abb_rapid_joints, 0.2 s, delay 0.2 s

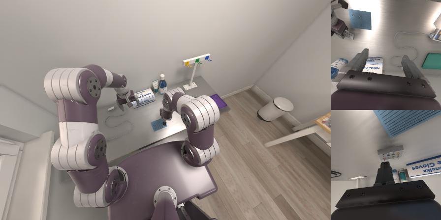R joints -7 28 83 61 28 -35 -6, 489 -194 42, 65 -19 -74, 28 96 0, 0. L joints -18 32 8 97 0 43 18, 463 57 253, 0 0 -100, 0 100 0, 94. Torso joints 816. Camera 8 -23 857, 50 -18 -85, -33 -94 0
T_ROB_R: MoveAbsJ [-7.4,28.0,82.8,60.8,28.0,-35.0,-5.8], vmax, fine, tool0;
T_ROB_R: g_MoveTo 0.1;
T_ROB_L: MoveAbsJ [-18.2,32.3,7.7,97.4,-0.1,42.6,18.2], vmax, fine, tool0;
T_ROB_L: g_MoveTo 94.0;
Set_torso [816.1];

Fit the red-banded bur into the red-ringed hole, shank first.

T_ROB_R: MoveAbsJ [-7.4,28.9,82.7,60.1,27.9,-35.2,-5.6], vmax, fine, tool0;
T_ROB_R: g_MoveTo 0.0;
